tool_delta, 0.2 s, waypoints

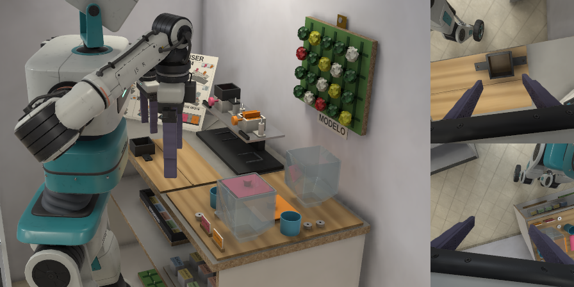R -75 527 1127, 0 100 0, 2 0 100, 128. L -215 799 1970, 0 100 0, -39 0 92, 93. Base. Camera 908, 1 40 92, 100 -2 0

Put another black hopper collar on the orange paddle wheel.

R500499500 L527499515500501500500 B500500500
